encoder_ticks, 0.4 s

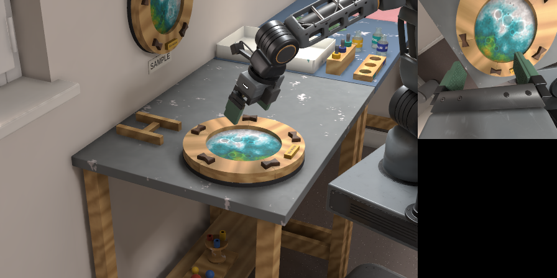R joints -63 6 106 -25 61 76, 313 348 166, 40 -2 -92, -4 -100 0, 94. Torso joints 374. Base. Camera -475 1318 749, 60 -64 -47, -73 -68 -1
1330,2112,3249,1768,2743,2913,94,374,0,0,2048

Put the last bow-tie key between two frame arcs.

done
